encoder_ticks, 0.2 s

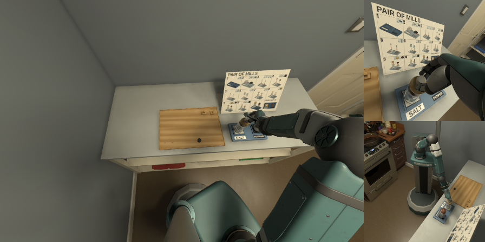R joints -39 40 112 -15 30, 495 390 182, -8 32 -94, 96 26 1, 23, tips 15 27 125, 24 66 125, 6 65 125. Torso joints 772. Base. Head 62 62. Camera -30 230 885, 22 42 -88, 88 -47 0
1605,2507,3327,1883,2390,23,15,27,125,24,66,125,6,65,125,772,0,0,2048,2754,2753

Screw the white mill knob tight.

1590,2506,3278,1977,2118,29,15,25,125,24,68,125,6,69,125,772,0,0,2048,2753,2753
